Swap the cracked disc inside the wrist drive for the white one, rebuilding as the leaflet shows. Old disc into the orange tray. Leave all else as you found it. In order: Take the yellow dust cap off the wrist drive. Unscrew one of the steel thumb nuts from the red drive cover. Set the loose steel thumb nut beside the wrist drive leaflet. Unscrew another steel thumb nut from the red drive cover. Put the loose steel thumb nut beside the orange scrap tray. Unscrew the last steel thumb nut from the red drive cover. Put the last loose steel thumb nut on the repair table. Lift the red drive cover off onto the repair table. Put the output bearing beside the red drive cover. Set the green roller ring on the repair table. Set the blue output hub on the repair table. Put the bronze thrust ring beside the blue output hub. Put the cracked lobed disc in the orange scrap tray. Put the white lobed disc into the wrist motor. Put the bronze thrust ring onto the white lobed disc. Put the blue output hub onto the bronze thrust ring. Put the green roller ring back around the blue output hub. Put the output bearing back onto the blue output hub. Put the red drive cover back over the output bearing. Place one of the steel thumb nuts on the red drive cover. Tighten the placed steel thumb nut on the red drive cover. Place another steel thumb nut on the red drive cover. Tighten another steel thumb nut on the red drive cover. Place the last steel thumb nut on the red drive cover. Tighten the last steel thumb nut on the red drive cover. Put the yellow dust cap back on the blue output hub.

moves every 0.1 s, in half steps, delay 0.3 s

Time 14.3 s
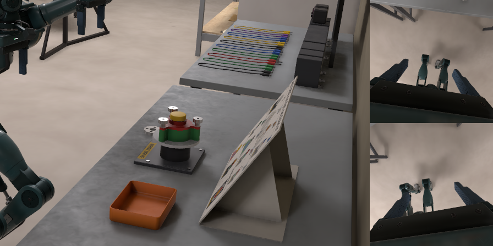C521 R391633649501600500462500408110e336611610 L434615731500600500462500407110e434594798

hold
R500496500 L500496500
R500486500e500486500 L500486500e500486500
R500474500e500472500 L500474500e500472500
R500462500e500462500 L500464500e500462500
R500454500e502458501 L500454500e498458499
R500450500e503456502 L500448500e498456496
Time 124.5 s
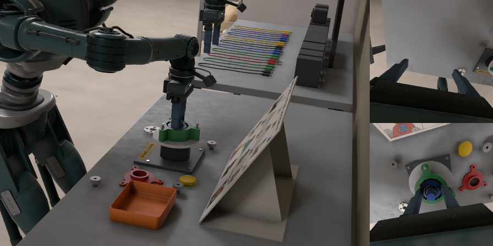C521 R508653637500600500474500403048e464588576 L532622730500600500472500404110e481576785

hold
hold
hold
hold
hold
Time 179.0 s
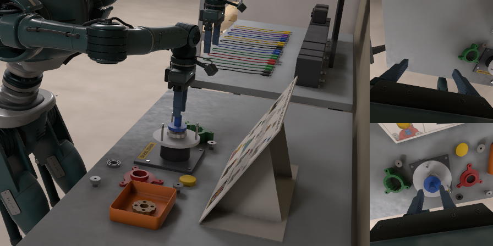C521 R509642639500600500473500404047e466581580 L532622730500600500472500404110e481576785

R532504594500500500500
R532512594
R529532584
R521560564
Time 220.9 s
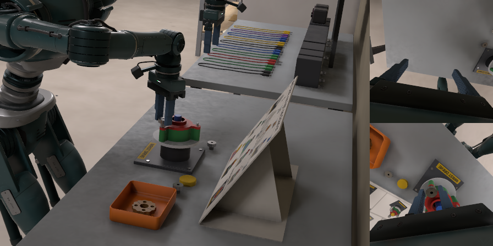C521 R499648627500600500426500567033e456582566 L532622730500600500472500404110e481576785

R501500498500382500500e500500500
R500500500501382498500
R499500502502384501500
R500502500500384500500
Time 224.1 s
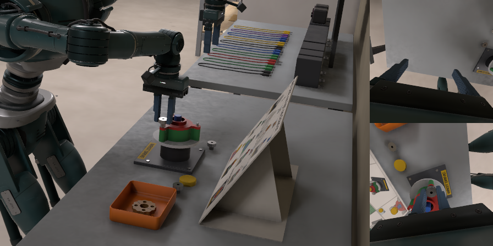C521 R499648627500600500416500554025e456582565 L532622730500600500472500404110e481576785

R500500500499616502500e502488504
R500500500499618502500
R500500500497616500500
R500500500497618500500
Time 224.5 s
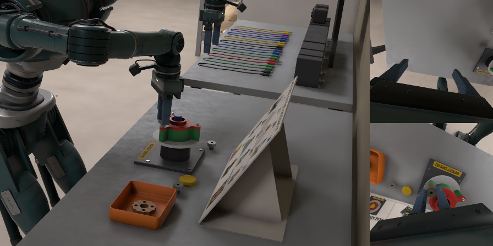C521 R499648627500600500488500599025e456581566 L532622730500600500472500404110e481576785

R500500500499616502500
R500500500499618502500
R500500500499618502500
R500500500499616502500
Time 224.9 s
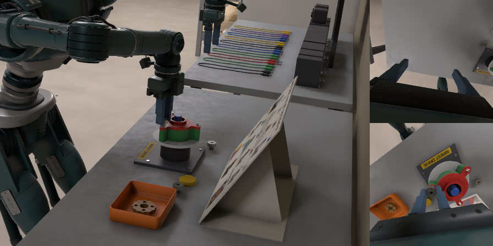C521 R499648627500600501570499572025e456580566 L532622730500600500472500404110e481576785

R500500500499608502515e500486503
R500500500499568502508
hold
R500500500499504502500
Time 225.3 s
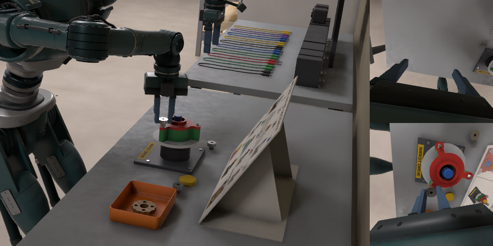C521 R499648627501600501600499492025e456579566 L532622730500600500472500404110e481576785

R500500500499492502500
R500500500500450500500
R500500500500408500500
R500500500500390500500
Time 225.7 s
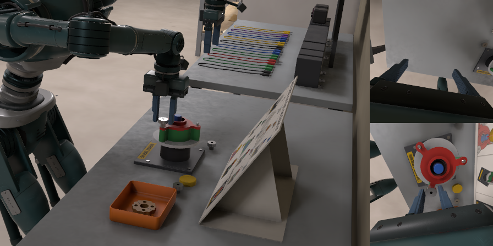C521 R499648627500600500596500473033e456578566 L532622730500600500472500404110e481576785

R500500500502384501500
R500500500502384501500
R500500500501384498500e498498499
R500500500501384498500
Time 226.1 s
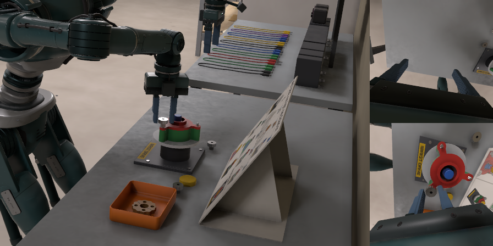C521 R499648627500600500592500539033e456580566 L532622730500600500472500404110e481576785

R500500500500384500500
R501500498502386501500
R500500500502386501500
R500500500501386498500
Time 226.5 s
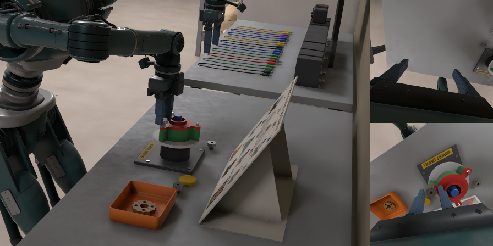C521 R499648627500600500528500596033e456581566 L532622730500600500472500404110e481576785

R500500500501386498500e498498499
R500500500500384500500
R500500500500384500500
R500500500502384501500
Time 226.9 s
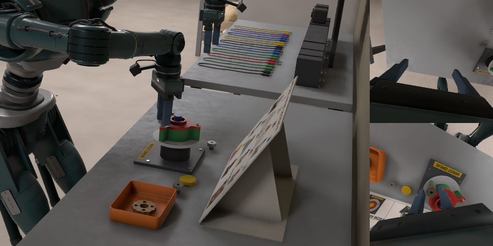C521 R499648627500600500445500583033e456582566 L532622730500600500472500404110e481576785

R500500500502392501481
R500500500500434500500
R498500499500476500500
hold
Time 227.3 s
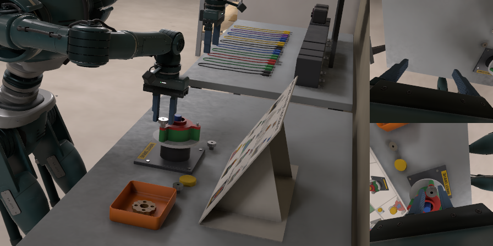C521 R499648627500600500401500511033e456583566 L532622730500600500472500404110e481576785

hold
hold
R500500500500540500500e498490499
R500500500500578500500
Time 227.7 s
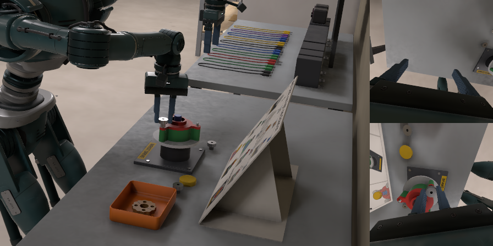C521 R499648627500600500400500491025e456583565 L532622730500600500472500404110e481576785

R500500500500592500500
R501500498498592499500
R501500498497592500500
R501500498499592502500
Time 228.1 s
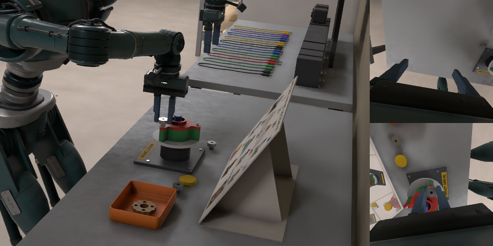C521 R499648627500600500407500537025e456582565 L532622730500600500472500404110e481576785

R500500500500592500500
R500500500498592499500
R500500500498592499500e502490504
R501500498498590499500
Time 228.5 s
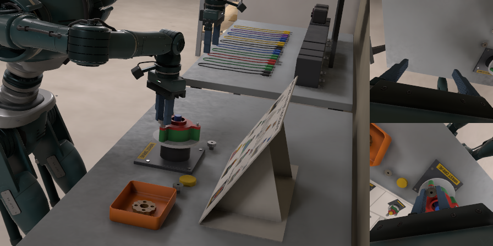C521 R499648627500600500453500588025e456582566 L532622730500600500472500404110e481576785

R501500498497592500500
R501500498499592502500
R500500500497592500500
R500500500498592499500
